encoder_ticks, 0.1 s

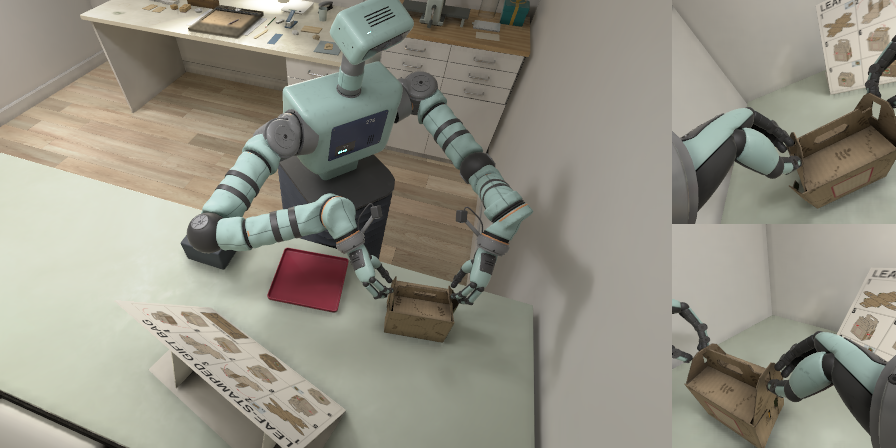R joints 54 70 -37 132 62 -89 150, 530 -187 162, 42 57 -71, 80 -60 0, 14, tips 13 26 104, 17 52 105, 3 52 105. L joints 81 16 -28 63 89 -91 44, 618 -65 164, -21 -30 -93, -82 58 0, 16, tips 13 -25 104, 17 -53 106, 3 -54 105. Torso joints 212. Base. Camera 834 -521 872, -55 35 -76, 51 86 2
2665,2848,1621,3546,2757,1039,3753,14,13,26,104,17,52,105,3,52,105,2974,2230,1725,2760,3057,1018,2549,16,13,-25,104,17,-53,106,3,-54,105,212,0,0,2048

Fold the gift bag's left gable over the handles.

2671,2841,1617,3546,2759,1024,3765,14,13,26,104,17,52,105,3,52,105,2974,2230,1725,2760,3057,1018,2549,16,13,-24,105,18,-53,105,3,-54,105,212,0,0,2048
